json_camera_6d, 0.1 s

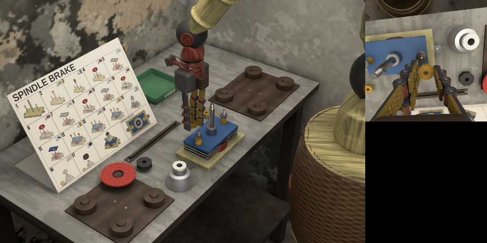R 27 -2 1604, 1 81 58, -65 45 -61, 27. Base. Camera 1072, -1 -81 -58
{"arm": {"position": [0.027, -0.002, 1.604], "rotation": [0.758, 0.374, -0.535, -0.652, 0.447, -0.612], "gripper": 0.027}, "base": [0.000, 0.000, 0.000]}

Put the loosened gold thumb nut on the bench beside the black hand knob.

{"arm": {"position": [0.007, -0.002, 1.608], "rotation": [0.497, 0.503, -0.707, -0.868, 0.294, -0.400], "gripper": 0.018}, "base": [0.000, 0.000, 0.000]}
